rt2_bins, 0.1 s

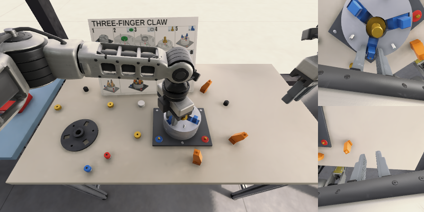R 379 -367 193, 0 0 -100, 29 -96 0, 22. L 381 -43 86, 0 0 -100, -86 -50 0, 22. Base. Head 0 52. Camera 115 0 488, 62 0 -78, 0 -100 0

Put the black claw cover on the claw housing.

0 128 128 128 128 128 128 204 128 128 132 128 128 128 190 128 128 128 128 128
